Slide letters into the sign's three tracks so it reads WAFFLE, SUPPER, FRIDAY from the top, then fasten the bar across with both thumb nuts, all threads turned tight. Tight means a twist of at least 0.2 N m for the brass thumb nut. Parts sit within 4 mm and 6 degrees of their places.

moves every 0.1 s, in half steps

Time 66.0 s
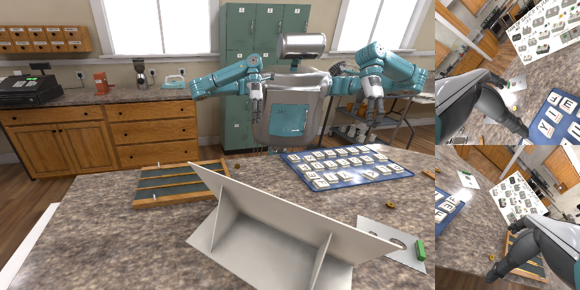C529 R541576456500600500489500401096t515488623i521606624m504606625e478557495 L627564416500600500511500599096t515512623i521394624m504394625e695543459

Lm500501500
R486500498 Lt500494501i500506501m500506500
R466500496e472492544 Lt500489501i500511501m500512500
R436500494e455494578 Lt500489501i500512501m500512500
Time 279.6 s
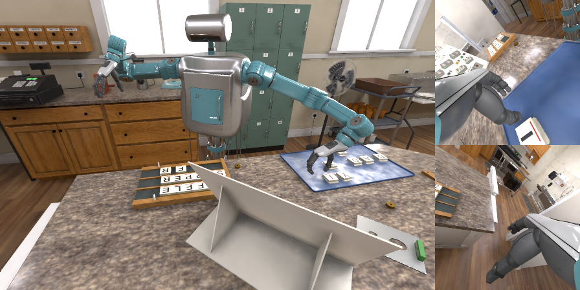C529 R375557485500600500458500409096t515488623i521606624m504606625e362547565 L603622418497600499599503516051t515486624i522420625m504420625e615567487

L595506499502502498500
L565504499
L533504499
L510502502
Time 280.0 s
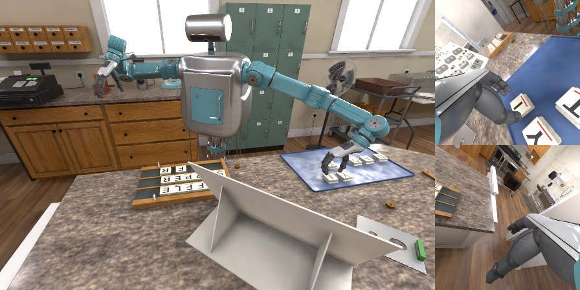C529 R375557485500600500458500409096t515488623i521606624m504606625e362547565 L618622418497600499599503515051t515486624i522420625m504420625e614563479

L502502502
hold
hold
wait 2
L500514502500498500500
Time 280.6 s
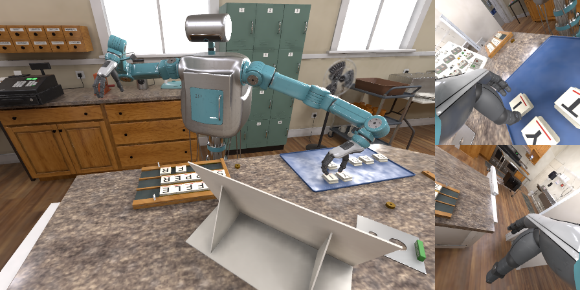C529 R375557485500600500458500409096t515488623i521606624m504606625e362547565 L618623418498600500599502515051t515486624i522420625m504420625e614563479

L500530502
L500534500
L500532500t501497500i500503500m500503500
L500524500t501495500i500505500m500505500
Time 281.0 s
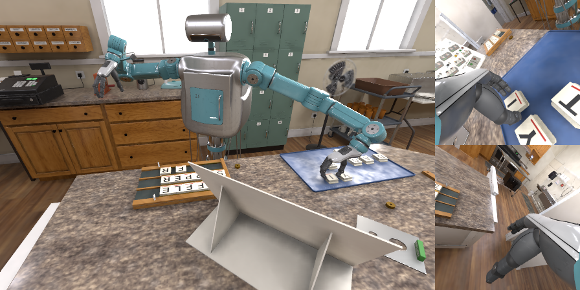C529 R375557485500600500458500409096t515488623i521606624m504606625e362548565 L618629418498600500599502516050t515486624i522421625m504421625e612566478

L500516500t500495500i500505500m500505500
L500508500t500496500i500505500m500505500
Lt500495499m500501499
Lt501481496i499511497m500505498
L500500500t503470491i499519495m500509497
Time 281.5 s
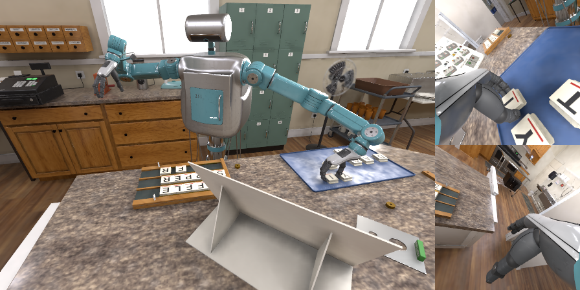C529 R375557485500600500458500409096t515488623i521606624m504606625e362547565 L618631418498600500599502516041t515481624i522426626m504425625e611567478

L500490500t503471492
L498474500t502473493m500510498e511482508
L488460500t502476494i499517496m500509498
L469456501t502478495i499515497m500508499
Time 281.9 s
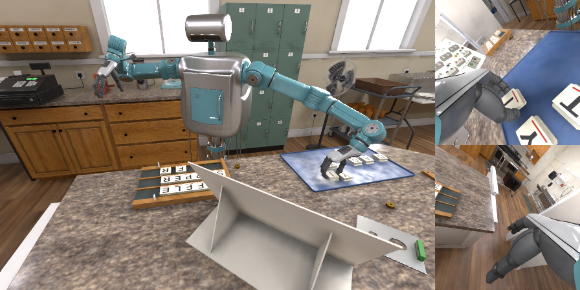C529 R375557485500600500458500409096t515488623i521606624m504606625e362548565 L618627418498600500599502516038t515480624i521427625m504426625e613564480

L435470501t502482496i500512498m500506499
L402486502498500500500t501485497i500510498m500505499
L384492501t501487498i500509499m500504499
L378494502t500489498i500508499e500516524
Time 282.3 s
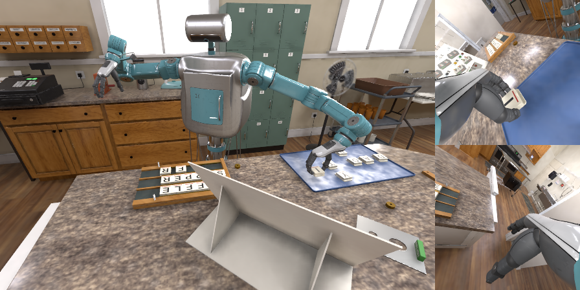C529 R375557485500600500458500409096t515488623i521606624m504606625e362548565 L599622419499600499599501515039t515481624i521427625m504426625e615567488

L376498502498498502500t500489498i500507499m500503499e500508512
L376498502t500490498e500502502
L374498502498500502500
L374498500496500501500t501489498
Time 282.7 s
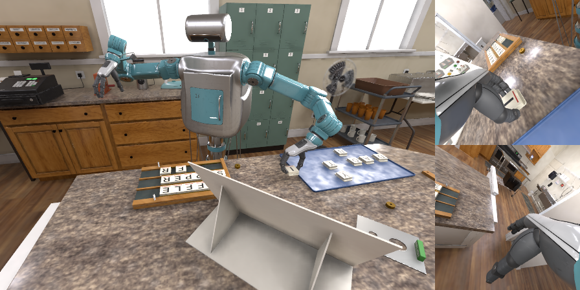C529 R375557485500600500458500409096t515488623i521606624m504606625e362548565 L572621419500600497599501516040t515481624i521427626m504426625e615567489

L374498500t501487498i499508498m500504499
L378498500t501486498e494468448
L392498501498500502500e491458442
L411498502t501485497i500510498m501505499
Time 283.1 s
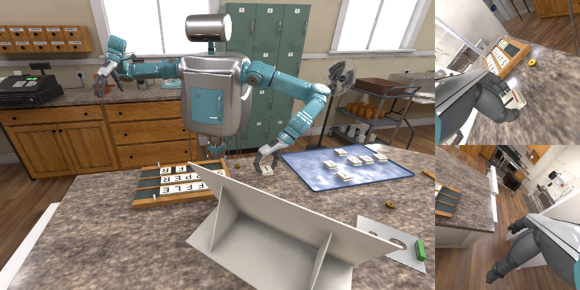C529 R375557485500600500458500409096t515488623i521606624m504606625e362547565 L549621420500600496599501516039t515481624i521427625m504426625e614561478

L421498501e481504458
L409500499498500502500e463564468
L391498498496500501500e443596466
L379496498
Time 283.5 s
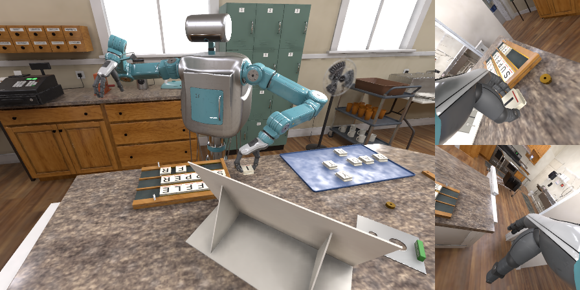C529 R375557485500600500458500409096t515488623i521606624m504606625e362547565 L527621420499600494599501516039t515480624i521427625m505426625e606571470

L376498500
L376498500496500501500
L378498500
L378498502498498500500t501486498i499509499
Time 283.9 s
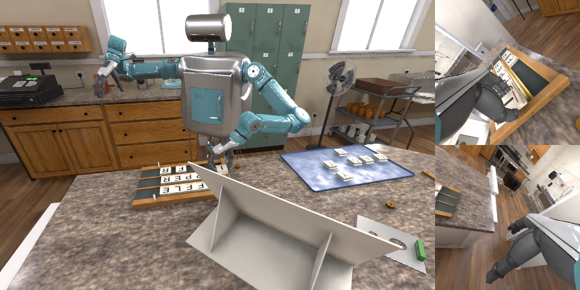C529 R375557485500600500458500409096t515488623i521606624m504606625e362547565 L500620421499600493599502516039t515480624i521427625m505426625e585586460

L376498502498498500500
L376500502496500501500
L378500502t502488498
L378500502496500499500t501489498i500507498m500504499
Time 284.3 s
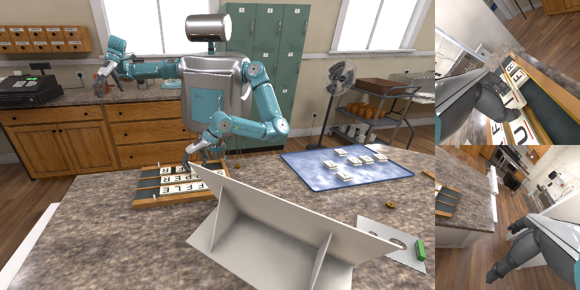C529 R375557485500600500458500409096t515488623i521606624m504606625e362547565 L476620421500600491599502517039t515480624i521427626m505426625e561593453

L378500500t501490498
L378500502t501491498i500506498m499503499
L378500502498500502500t501489498i500507499
L378500500496500501500t501485498i500509499m500504499e393474499
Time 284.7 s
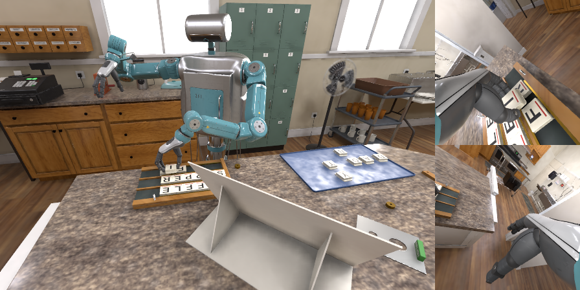C529 R375557485500600500458500409096t515488623i521606624m504606625e362547565 L447620422501599490599501517040t515481624i521427625m504426625e536591451

L380500501t501482497i500511498m500505499e394466503
L401500500498498502500
L429502500t501485497i499510498
L462502500498500502500t500487498i499509499
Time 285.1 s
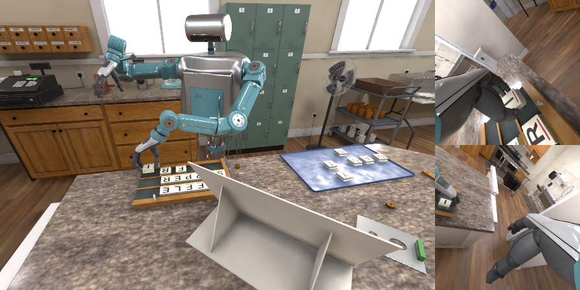C529 R375557485500600500458500409096t515488623i521606624m504606625e362548565 L425620423501599488598501517039t515480624i521427625m504426625e516584452

Lt500488498i500508499m500504499
Lt500489498
Lt500490498i500507498
Lt500491498m501503499
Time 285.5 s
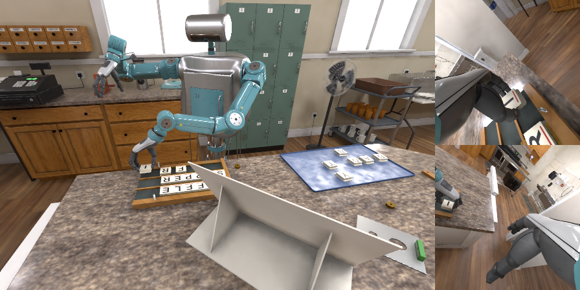C529 R375557485500600500458500409096t515488623i521606624m504606625e362548565 L424620422501599488599502517040t515481624i521427626m504426625e514583453

Li500506499
Lt501488498i500507499m500504499
Lt501483497i500510498m500505499
hold
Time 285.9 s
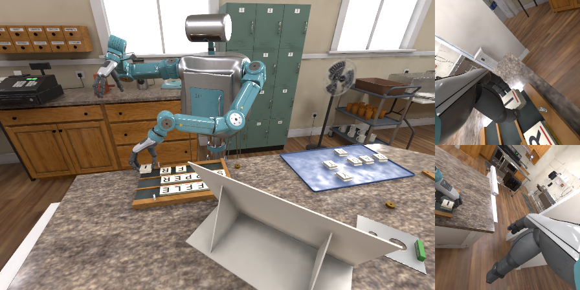C529 R375557485500600500458500409096t515488623i521606624m504606625e362548565 L424620422500599488598502517039t515481624i522427625m504426625e514584453

Lt501483497i499511498m500506499
hold
L500510500
L500522502496498501500t502485497i500509498
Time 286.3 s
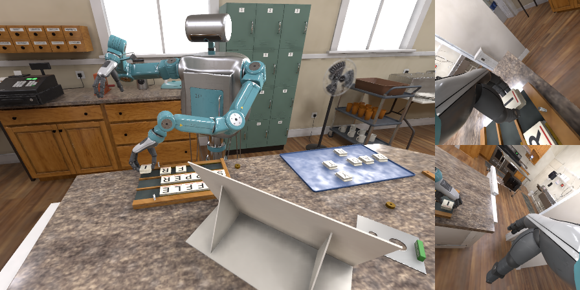C529 R375557485500600500458500409096t515488623i521606624m504606625e362547565 L424621422500599488598502517039t515481624i521427625m504426625e515584453

L502526502t501486498m500505499
L502524502t501487498i500508499
L503516507m500504499
L502508512t501488498
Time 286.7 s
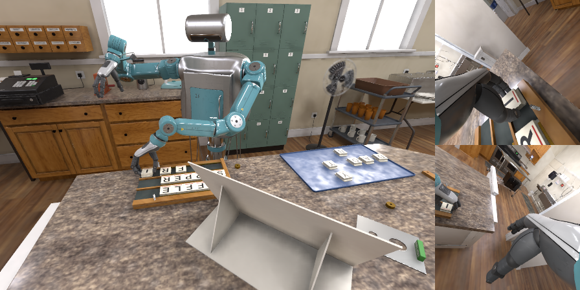C529 R375557485500600500458500409096t515488623i521606624m504606625e362548565 L424626423500599486598503518039t515481624i521427625m504426625e516586455

L507506509510500502500t501489498i499507499
L512508502522500504500
L518508501520500503500t502490499
L524506502512500502500i500507499
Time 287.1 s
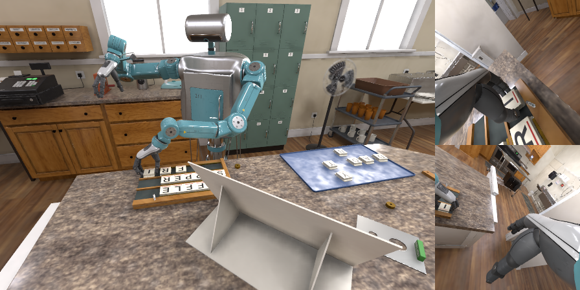C529 R375557485500600500458500409096t515488623i521606624m504606625e362548565 L426627424498600496598503518040t514481624i521426626m504426625e517587454

L532504503
L538502504t502492499i500505499m500503499
L544500505502502498500t501497500i500502500m500501500
L546500505505502497500t499500500i500499500m500499500
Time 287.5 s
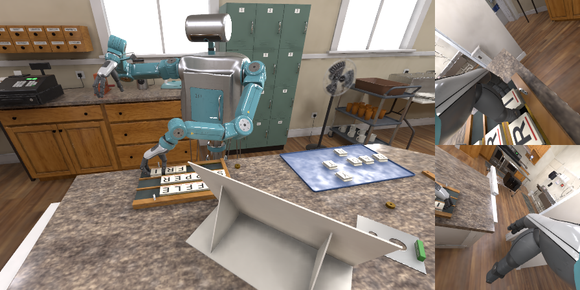C529 R375557485500600500458500409096t515488623i521606624m504606625e362548565 L434627425498600498598502518040t515481625i521426626m504426625e525590453

L541500507t499501500
L536498506502500498500t499502500i500498500m500498500
L526498504t500502500i500498500m500498500
L518498503t500504500i500495500m500496500
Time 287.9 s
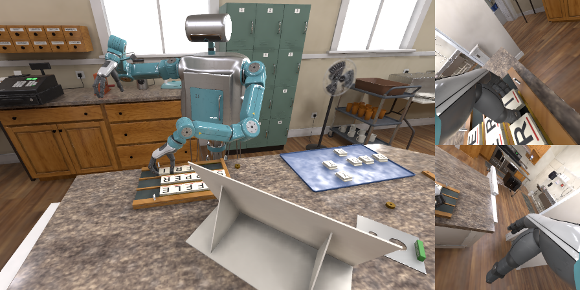C529 R375557485500600500458500409096t515488623i521606624m504606625e362548565 L441627426499600500598501518044t514483625i521424626m504424626e532592453

Li500496500
L504500499t501502500i500498500
hold
hold
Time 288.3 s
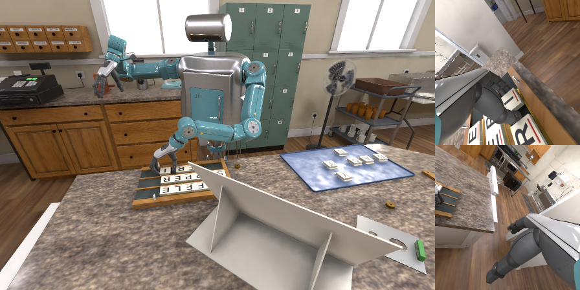C529 R375557485500600500458500409096t515488623i521606624m504606625e362547565 L443627426500600500598500518051t515486625i521420626m504420626e533593453

hold
hold
L500488500
L502474500
L518464501
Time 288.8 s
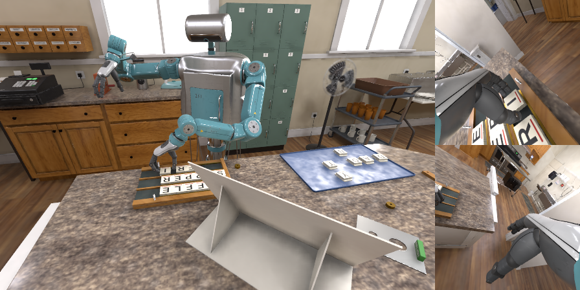C529 R375557485500600500458500409096t515488623i521606624m504606625e362548565 L444623426499600500598501518051t515486625i521420626m504420626e533592452

L540464503
L574478504500502500500
L603492503
L619500505
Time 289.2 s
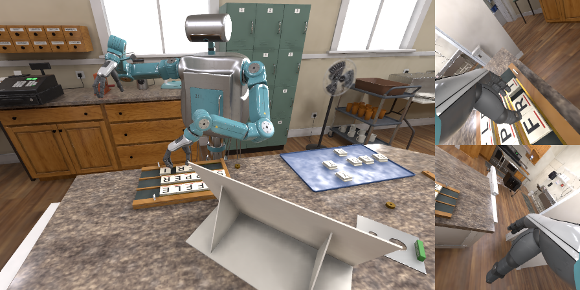C529 R375557485500600500458500409096t515488623i521606624m504606625e362548565 L461619427499600499599501517051t515486625i521420626m504420626e547593451

L620502508502502498500
L620504510
L622502512500502498500
L622502512500504500500
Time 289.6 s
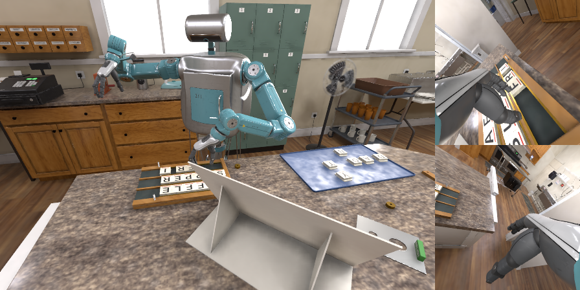C529 R375557485500600500458500409096t515488623i521606624m504606625e362548565 L484619428500600499599500516051t515486625i521420626m504420626e571592456

L621504514
L621504516502502498500
L621502518
L617502517
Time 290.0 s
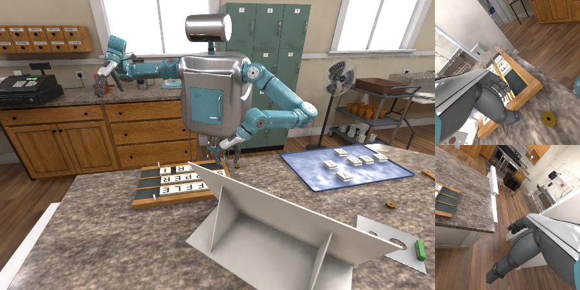C529 R375557485500600500458500409096t515488623i521606624m504606625e362547565 L513620432500600500599500514051t515486625i521421626m504420626e597580466

L611502518502502500500
L587502514
L561502512500502498500e536368500
L547502512500504498500e508338473
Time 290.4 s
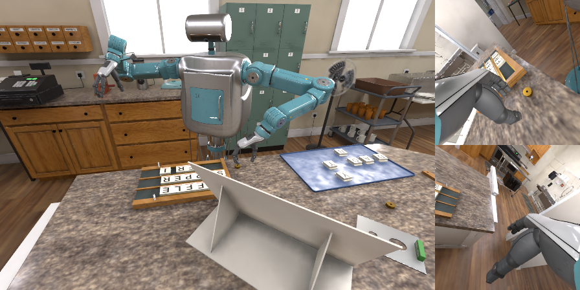C529 R375557485500600500458500409096t515488623i521606624m504606625e362547565 L530620435500600500599500512051t515486625i521421626m504420626e612554471

L545500509i500499500e487340467
L550500506e487390490
L563500508e499430516
L579500515
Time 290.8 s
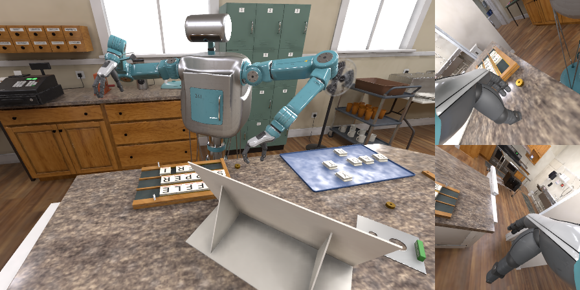C529 R375557485500600500458500409096t515488623i521606624m504606625e362548565 L542620437500600500599500512051t515486625i521420626m504420626e610528469

L592502521
L603502525
L613502529502502500500
L616502531502504500500e524494573
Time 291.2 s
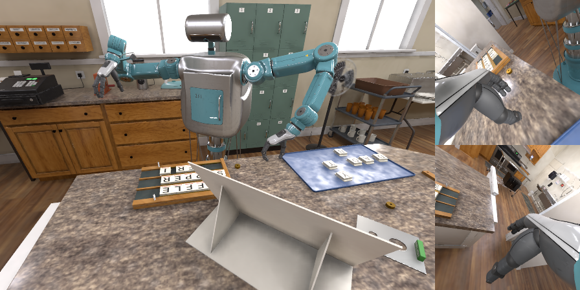C529 R375557485500600500458500409096t515488623i521606624m504606625e362547565 L562620441500600500599500512051t515486625i521420626m504420626e615521481

L618504534e525510579
L618504536500502498500e520514574
L616504535500502498500e514514563
L615504537502504498500e511518557
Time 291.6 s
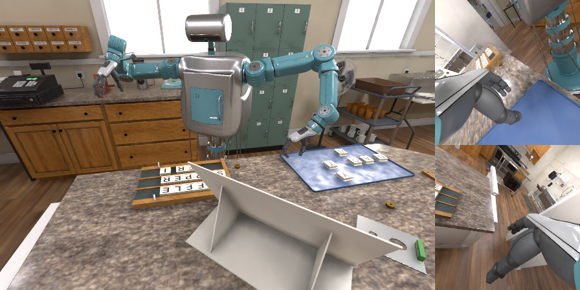C529 R375557485500600500458500409096t515488623i521606624m504606625e362548565 L590621449499600499600501510051t515486625i521420626m504420626e619524497

L615502537e510526550
L615502539500502498500e507524542
L615502541500502498500e505524533
L615502541e505530521
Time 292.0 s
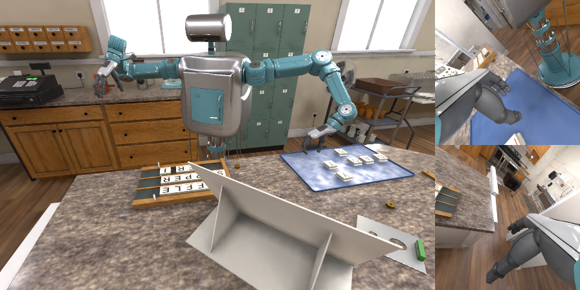C529 R375557485500600500458500409096t515488623i521606624m504606625e362547565 L615621457499600500600501508051t515486625i521420626m504420626e621529507

L613502541500502498500e506540515
L613502543e505542505
L607502542500502498500e505548495
L584502532e501544494
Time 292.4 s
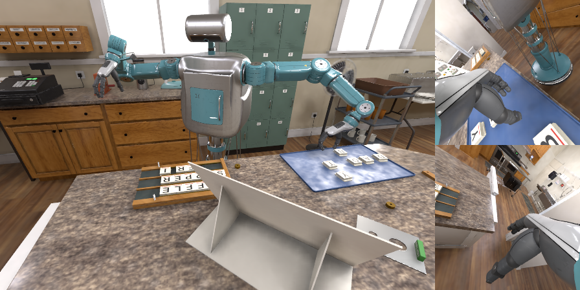C529 R375557485500600500458500409096t515488623i521606624m504606625e362548565 L639621466499600499600501507051t515486625i521420626m504420626e622539509

L557502522502502498500e500538490
L529500511
L510500502
hold
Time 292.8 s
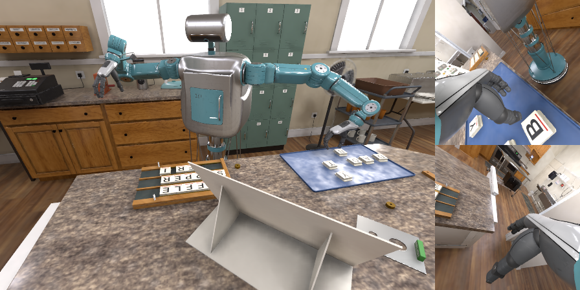C529 R375557485500600500458500409096t515488623i521606624m504606625e362548565 L644621468499600500600501506051t515486625i521420626m504420626e622544507

hold
B500501500
B498508500
B494520500
B491533500
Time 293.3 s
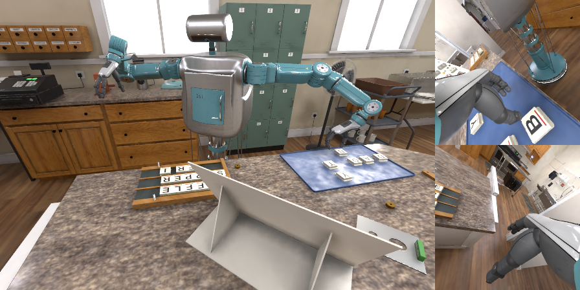C529 R377558485500600500458500409096t515488623i521606624m504606625e366548564 L646621468500600500600500506051t515486625i521420626m504420626e626544506

B488543500
B486551500
B484556500
B484558500
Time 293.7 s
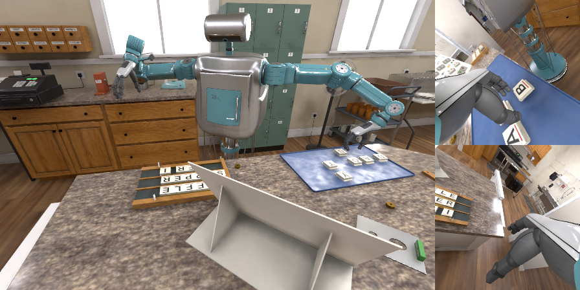C529 R398557481500600500458500409096t515488623i521606624m504606625e389548560 L667621464500600500600500506051t515486625i521420626m504420626e648544503

B484557500
B485553500
B487545500
B491535500
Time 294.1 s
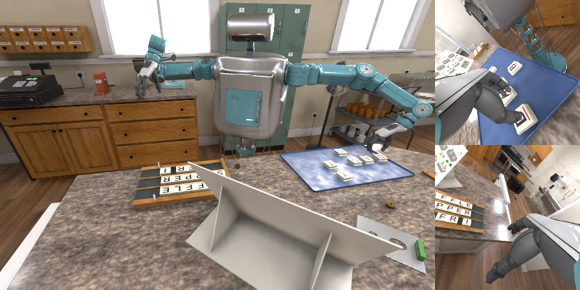C529 R424557477500600500458500409096t515488623i521606624m504606625e413548556 L693622460500600500600500506051t515486625i521420626m504420626e673544499

B494524500
B497512500
hold
hold
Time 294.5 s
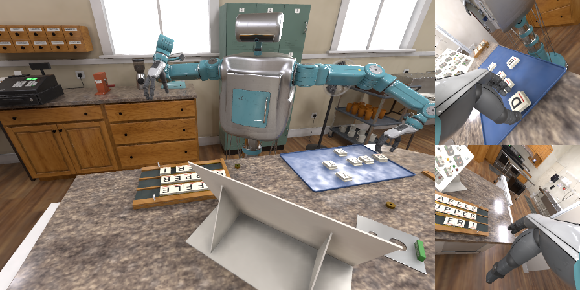C529 R433557475500600500458500409096t515488623i521606624m504606625e420548555 L702622458500600500600500506051t515486625i521420626m504420626e680544497

hold
hold
L502502500
hold
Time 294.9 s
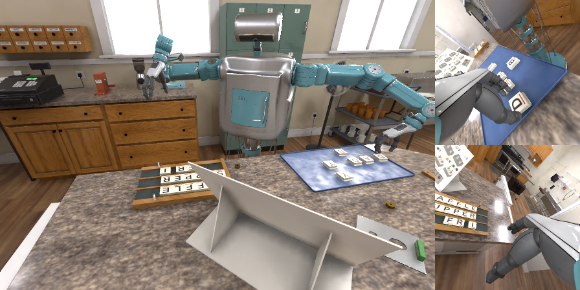C529 R432557475500600500458500409096t515488623i521606624m504606625e419548555 L701622458500600500600500506051t515486625i521420626m504420626e679544497

hold
hold
hold
L500488500i500501500
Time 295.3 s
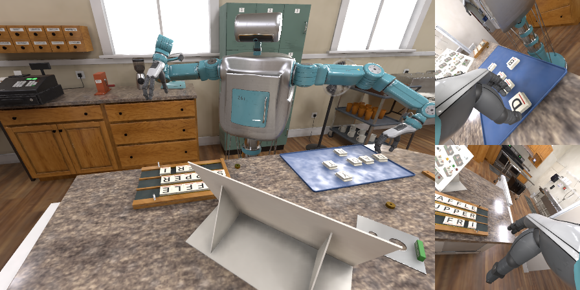C529 R432557475500600500458500409096t515488623i521606624m504606625e419548555 L701621458500600500600500506051t515486625i521420626m504420626e679544497

L500472500
L500454500
L500444500
L500452500
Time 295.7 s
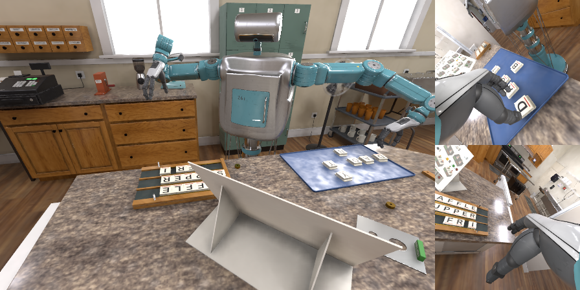C529 R432557475500600500458500409096t515488623i521606624m504606625e419548555 L701614458500600500600500506051t515486625i521420626m504420626e679539500

L500466500
L500482500
hold
hold
hold
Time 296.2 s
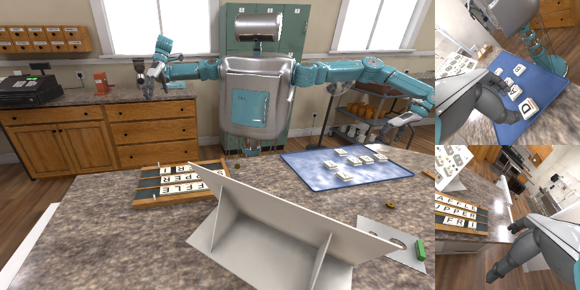C529 R432557475500600500458500409096t515488623i521606624m504606625e419548555 L701608458500600500600500506051t515486625i521421626m504420626e679537501

L500498498
L503496496500502498500
L505490493501504496500
L508484489501506494500
